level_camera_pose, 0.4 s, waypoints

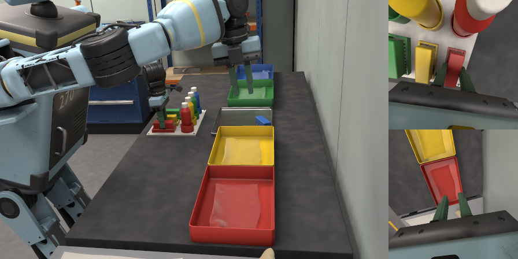R 97 299 922, 13 99 -3, 98 -13 -17, 24. L -169 577 1430, 7 100 -1, -19 0 -98, 29. Base. Camera 618, -3 39 92, 100 8 0
R524575480513599497598487483024 L458644608507600499481500402029 B500500500

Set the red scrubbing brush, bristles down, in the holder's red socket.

R524575481 L458644608508600499482500402044
